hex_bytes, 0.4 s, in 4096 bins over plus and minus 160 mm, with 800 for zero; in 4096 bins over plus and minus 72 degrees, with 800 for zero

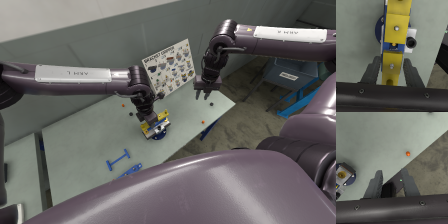R 173 446 379, 0 100 -1, 100 0 -4, 33. L -94 516 267, 0 100 1, 61 0 -79, 41. Base. Camera 677, 0 84 54, 100 0 0

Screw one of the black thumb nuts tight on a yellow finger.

800800800800800800B287F17B86987FF7FC7AB9F6800800800
